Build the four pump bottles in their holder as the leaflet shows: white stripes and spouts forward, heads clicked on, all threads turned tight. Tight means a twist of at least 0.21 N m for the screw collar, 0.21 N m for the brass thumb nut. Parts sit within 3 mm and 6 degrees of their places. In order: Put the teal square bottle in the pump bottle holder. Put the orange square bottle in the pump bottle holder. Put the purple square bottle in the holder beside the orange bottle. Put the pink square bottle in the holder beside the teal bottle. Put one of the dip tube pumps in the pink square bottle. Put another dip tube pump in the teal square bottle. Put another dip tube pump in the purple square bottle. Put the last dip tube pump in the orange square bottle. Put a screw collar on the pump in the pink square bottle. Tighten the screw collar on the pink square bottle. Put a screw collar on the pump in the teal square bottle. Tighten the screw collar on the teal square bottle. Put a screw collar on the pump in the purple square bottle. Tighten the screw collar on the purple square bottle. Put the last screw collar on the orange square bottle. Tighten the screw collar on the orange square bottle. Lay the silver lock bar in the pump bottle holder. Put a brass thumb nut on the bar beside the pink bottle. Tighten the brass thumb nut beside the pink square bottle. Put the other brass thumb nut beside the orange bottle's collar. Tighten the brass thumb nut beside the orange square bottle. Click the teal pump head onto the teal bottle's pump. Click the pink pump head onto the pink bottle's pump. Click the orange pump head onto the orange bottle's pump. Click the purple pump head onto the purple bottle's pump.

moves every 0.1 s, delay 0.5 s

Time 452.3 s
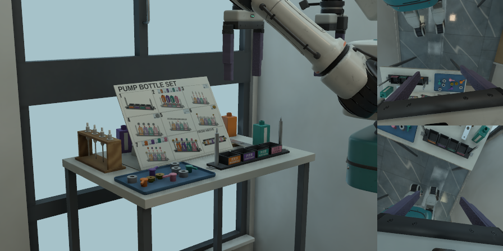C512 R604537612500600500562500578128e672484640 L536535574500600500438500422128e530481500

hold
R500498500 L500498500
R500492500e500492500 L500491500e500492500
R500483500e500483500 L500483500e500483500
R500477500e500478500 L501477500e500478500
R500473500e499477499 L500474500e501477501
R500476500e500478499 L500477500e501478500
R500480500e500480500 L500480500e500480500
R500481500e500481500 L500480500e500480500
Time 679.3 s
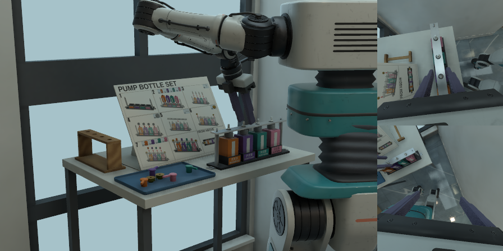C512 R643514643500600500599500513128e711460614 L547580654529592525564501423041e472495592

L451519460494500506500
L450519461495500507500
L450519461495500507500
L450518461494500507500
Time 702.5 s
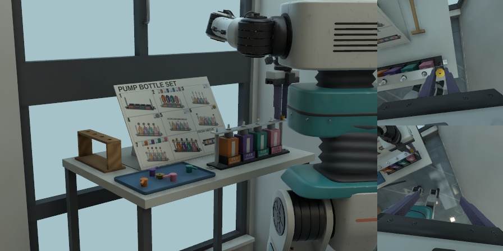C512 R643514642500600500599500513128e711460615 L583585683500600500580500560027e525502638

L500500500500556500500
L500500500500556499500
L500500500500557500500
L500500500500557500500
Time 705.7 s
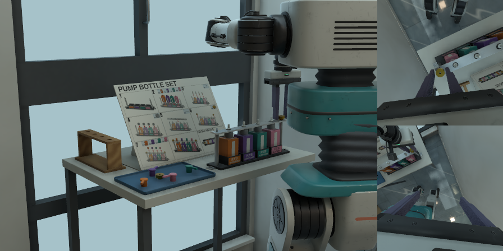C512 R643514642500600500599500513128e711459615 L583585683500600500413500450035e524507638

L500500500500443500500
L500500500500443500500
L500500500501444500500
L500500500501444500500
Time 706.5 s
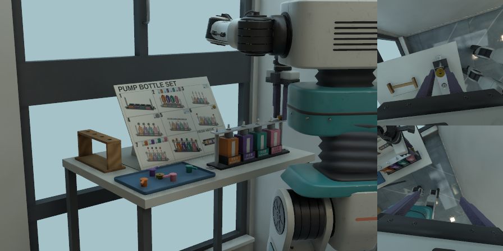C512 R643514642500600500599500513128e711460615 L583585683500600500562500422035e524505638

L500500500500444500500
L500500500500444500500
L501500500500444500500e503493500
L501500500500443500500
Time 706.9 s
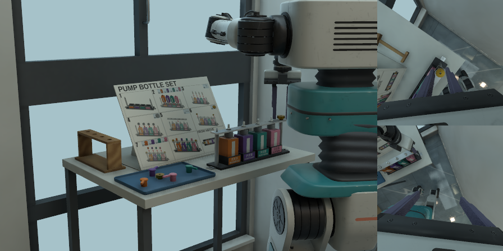C512 R643514642500600500599500513128e711460615 L583585683500600500600500496035e524504638

L500500500500445500500
L499500499500456500500
L500500500499468500465
L500500500499483500500
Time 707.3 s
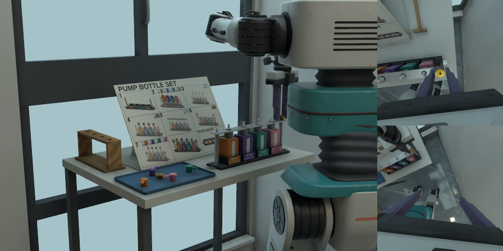C512 R643514642500600500599500513128e711460615 L583585683500600500569500573035e524503638

L500500500500495500500
hold
hold
hold
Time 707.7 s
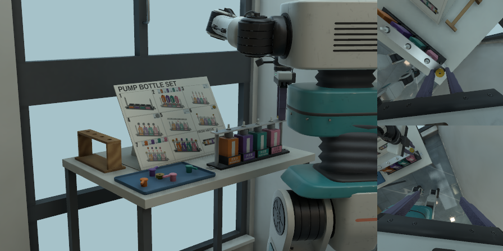C512 R643514642500600500599500513128e711460615 L583585683500600501497499600035e525500637

hold
hold
L500500500500512500500
L500500500500526500500
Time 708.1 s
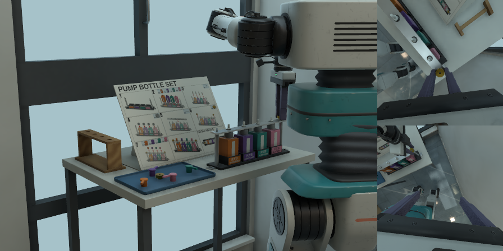C512 R643514642500600500599500513128e711460615 L583585683500600500482500598027e525500638

L500500500500539500500
L500500500500550500500
L500500500500555500500
L500500500500557500500
L500500500500557500500
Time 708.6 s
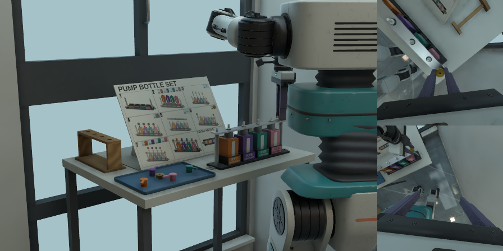C512 R643514642500600500599500513128e711460615 L583585683500600500495500600026e525500638

L500500500500556500500
L500500500500556500500
L500500500500557500500
L500500500500557500500
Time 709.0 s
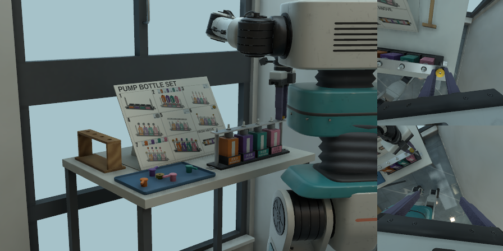C512 R643514642500600500599500513128e711460615 L583585683500600500565500576026e525502638

L500500500500556500500
L500500500500556500500
L500500500500557500500
L500500500500557500500
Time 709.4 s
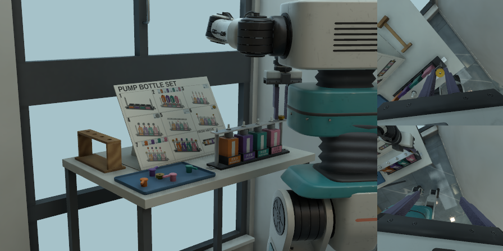C512 R643514642500600500599500513128e711460615 L583585683500600500600500501026e524504638

L500500500500556500500e500499500
L500500500500556500500
L500500500499557500500
L500500500499557500500
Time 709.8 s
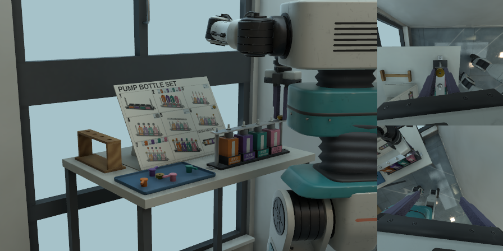C512 R643514642500600500599500513128e711460615 L583585683500600500566500425026e524505638

L500500500500556500500
L500500500500556500500
L500500500500557500500
L500500500500557500500
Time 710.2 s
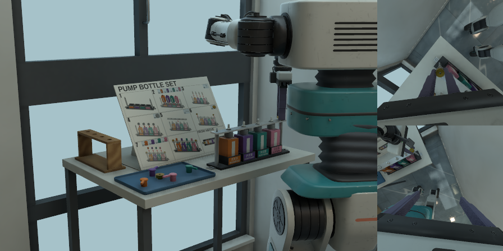C512 R643514642500600500599500513128e711460615 L583585683500600500486500401026e524505638

L500500500500556500500
L500500500500556500500
L500500500500555500500
L500500500500545500500
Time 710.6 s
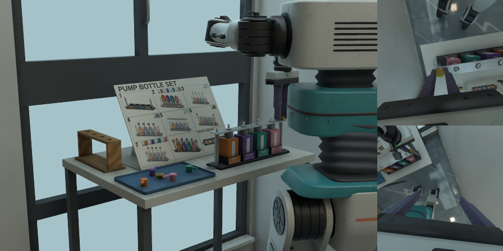C512 R643514642500600500599500513128e711460615 L583585683500600500416500446026e524507637

L500500500500532500510
L500500500500517500508
hold
hold
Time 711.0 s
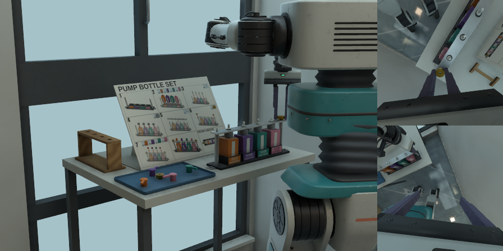C512 R643514642500600500599500513128e711460615 L583585683500600500404500528026e524508637

L500500500500498500500
L500500500500488500500
L500500500500475500500
L500500500500461500500e501496501
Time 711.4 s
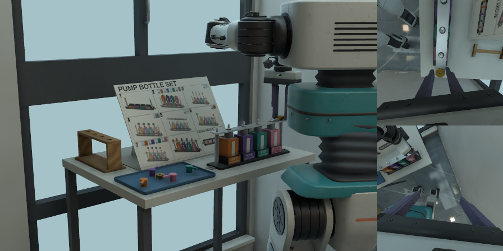C512 R643514642500600500599500513128e711460615 L583585683500600500422500563036e523508637

L500500500500450500500
L500500500500445500500
L500501500500443500500
L500500500500443500500
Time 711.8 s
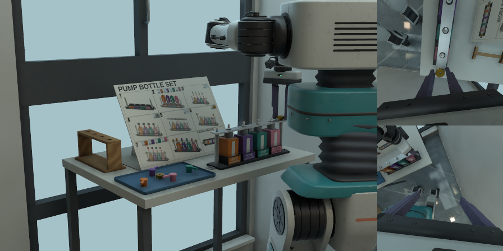C512 R643514642500600500599500513128e711460615 L583585683500600500415500553034e523508637

L500500500500444500500
L500500500500444500500
L500500500500444500500
L500500500500444500500e501496500
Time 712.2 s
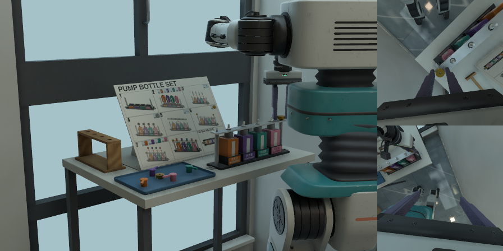C512 R643514642500600500599500513128e711460615 L583585683500600500402500480034e524507637

L500500500500444500500
L500499500500444500500
L500500500500443500500
L500500500500443500500
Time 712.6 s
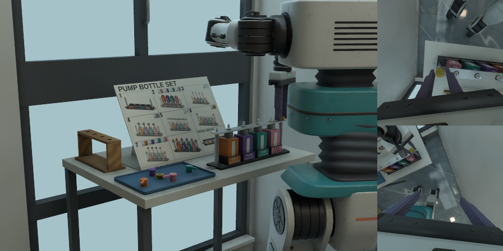C512 R643514642500600500599500513128e711460615 L583585683500600500451500413034e524507638

L500500500500444500500
L500500500501444500500
L500500500501444500500e500495500
L500500500500444500500
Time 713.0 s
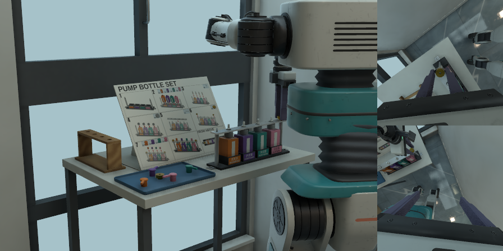C512 R643514642500600500599500513128e711460615 L583585683500600500534500406034e524506638

L500500500500444500500
L500500500500444500500
L500500500500445500500
L500500500500455500500
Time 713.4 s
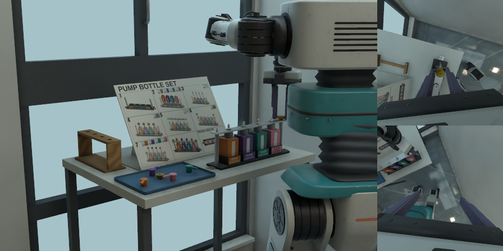C512 R643514642500600500599500513128e711460615 L583585683500600500593500464034e524505638

L501500500500468500466
L501500500500483500500
L500500500
hold
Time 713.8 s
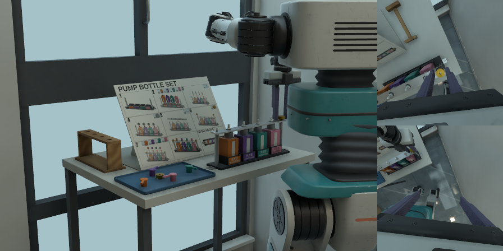C512 R643514642500600500599500513128e711460615 L583585683500600500589500546034e524503638

hold
hold
hold
hold
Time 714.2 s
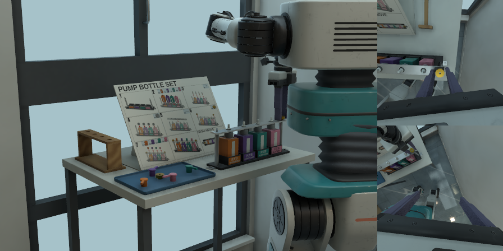C512 R643514642500600500599500513128e711460615 L583585683500600500563500578031e525503638

L500500500500512500500
L500500500500526500500
L500500500500539500500
L500500500500550500500
L500500500500555500500
L500500500500556500500
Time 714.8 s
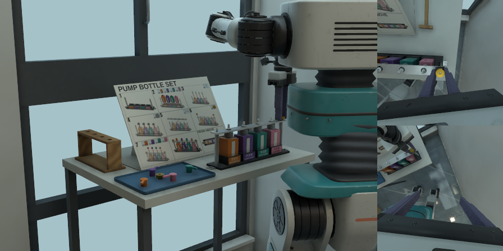C512 R643514642500600500599500513128e711460615 L583585683500600500565500576026e525503638

L500500500500556500500e500500500
L500500500500556500500
L500500500500556500500
L500500500500556500500
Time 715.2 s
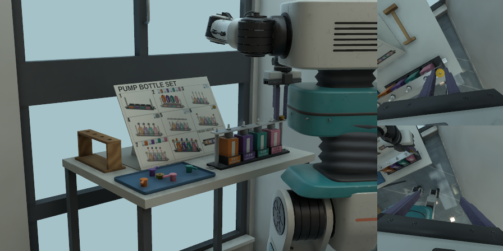C512 R643514642500600500599500513128e711460615 L583585683500600500598500522026e524504638

L500500500500556500500
L500500500500554500500
L500500500500544500500
L500500500500534500500
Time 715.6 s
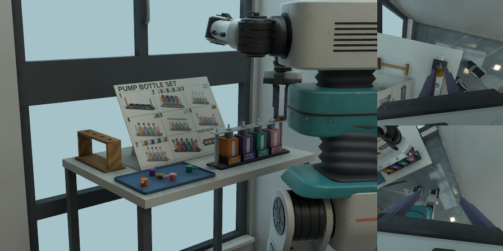C512 R643514642500600500599500513128e711460615 L583585683500600500581500441026e524505638

L500500500500527500500
L500500500500524500500
L500500500500523500500
L500500500500523500500
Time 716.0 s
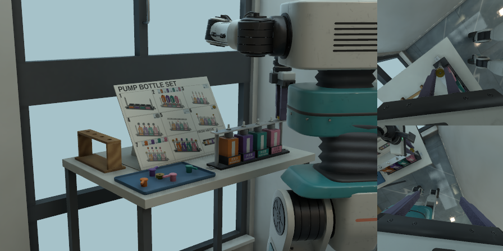C512 R643514642500600500599500513128e711460615 L583585683500600500520500402026e524506638

L500500500500523500500
L500500500500523500500
L500500500500523500500
L500500500500523500500
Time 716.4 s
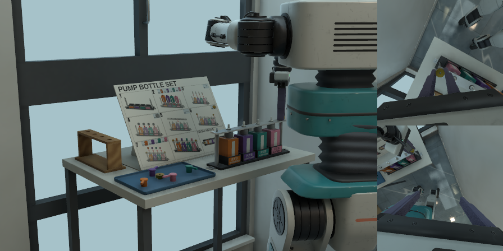C512 R643514642500600500599500513128e711460615 L583585683500600500471500404026e524507638

L500500500500523500500
L500500500500522500500
L500500500500492500500
hold
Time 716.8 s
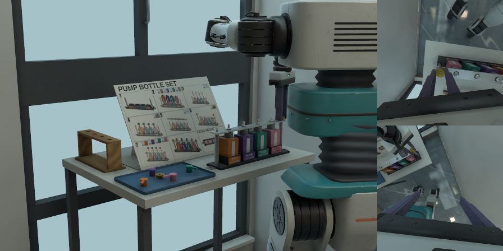C512 R643514642500600500599500513128e711460615 L583585683500600500440500420026e524507637

hold
L500500500500500500500
hold
L500500500500504500500
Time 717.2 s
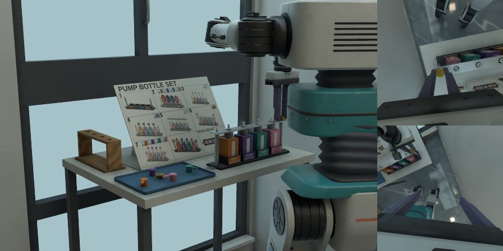C512 R643514642500600500599500513128e711460615 L583585683500600500421500439027e524507637

L500500500500513500500
L500500500500522500500
L500500500500529500500
L500500500500533500500
L500500500500533500500
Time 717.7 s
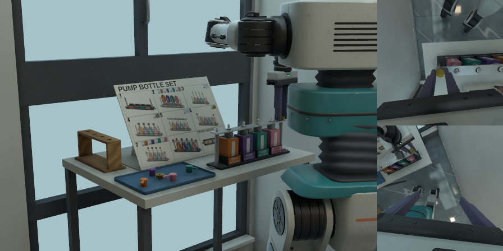C512 R643514642500600500599500513128e711460615 L583585683500600500430500429026e524507637

L500500500500533500500
L500500500500532500500
L500500500500531500500
L500500499500528500500
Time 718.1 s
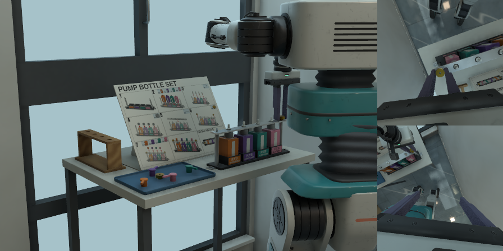C512 R643514642500600500599500513128e711460615 L583585683500600500410500457027e524508637

L500500499500520500510
L500500500500510500508
hold
hold
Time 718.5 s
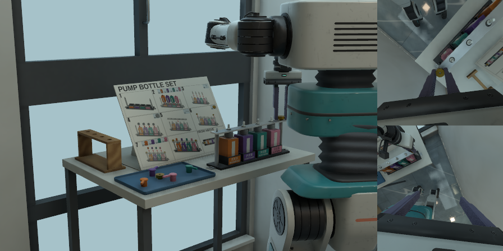C512 R643514642500600500599500513128e711460615 L583585683500600500400500503025e524508637

hold
hold
hold
hold
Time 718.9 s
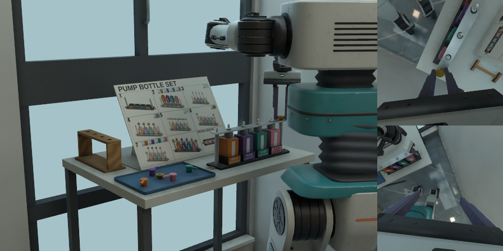C512 R643514642500600500599500513128e711460615 L583585683500600500403500526027e523508637

L500489500
L498476499500499500503
L493463495500493500500
L486457489500485500500
L474467480500471500500
L463484472499459500500e459485482
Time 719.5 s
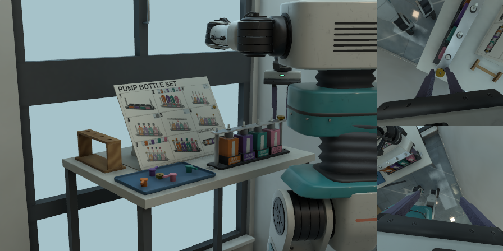C512 R643514642500600500599500513128e711460615 L583585683500600500404500527035e523508637

L457499467499453500500
L455509465499450500500
L454513464499449500500
L454514464499449500500
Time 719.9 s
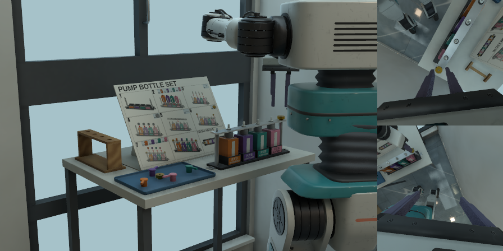C512 R643514643500600500599500513128e711460615 L581573681501600500402500520035e519501636

L453514464499448500500
L454514463498448500500e463504458
L454514464498449500500
L454513464499449500500
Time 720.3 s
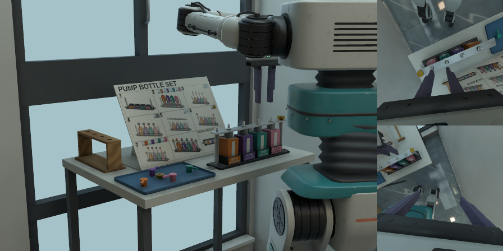C512 R643514642500600500599500513128e711460615 L562568667500600501413501450038e499497625

L454513464499449501500
L454513464499449501500
L455512465499449501500
L455512465499450500500
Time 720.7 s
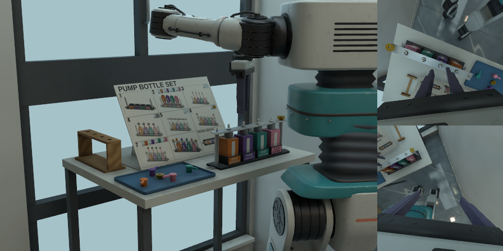C512 R643514642500600500599500513128e711460615 L542574651500600501474501403038e480499608

L454513465500450500500
L454513464500449501500
L455512465499449501500
L455513465499450501500e512507443
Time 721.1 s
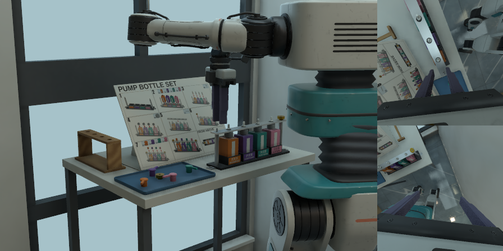C512 R643514642500600500599500513128e711460615 L522580635500600500549500413038e468504583

L456517466499452501500e514507449
L460521469500455500500e515505460
L469529476500465500500e511502476
L479533484499477501500e505502489
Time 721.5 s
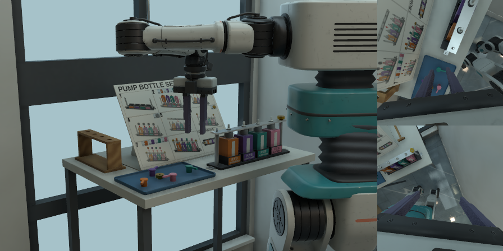C512 R643514642500600500599500513128e711460615 L502585619500600501596500473038e465509554

L489529492500488501500
L495521497500496501500
L499510499
hold
